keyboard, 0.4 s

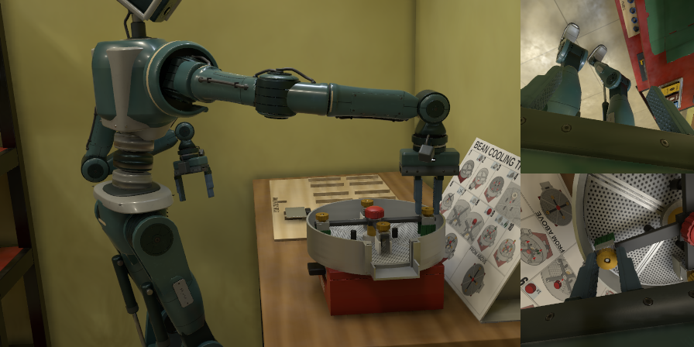R 324 373 1151, -1 100 1, -99 -1 11, 24. L -231 512 1819, 13 97 -20, 83 -22 -51, 110. Base. Camera 549, -1 24 97, 100 5 0

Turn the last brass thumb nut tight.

R> k1 e41 x10
